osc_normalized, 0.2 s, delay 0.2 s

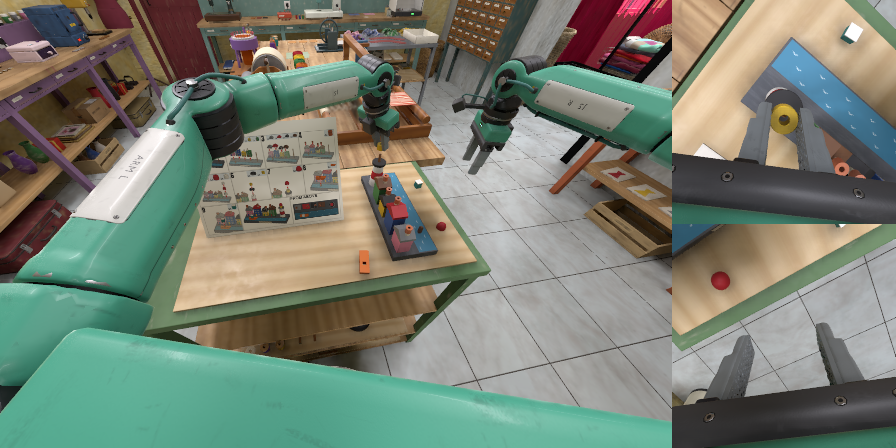R 714 -291 186, 0 1 -100, 100 0 0, 56. L 782 -42 185, 25 -23 -94, -68 -74 0, 22. Base. Camera 134 9 555, 64 9 -76, 14 -99 0

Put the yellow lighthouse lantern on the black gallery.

[0.000, 0.000, 0.000, 0.000, 0.000, 0.000, -0.01, -0.008, -0.005, -0.054, -0.011, -0.014, 0.000, 1.00, 0.000, 0.000, 0.000]
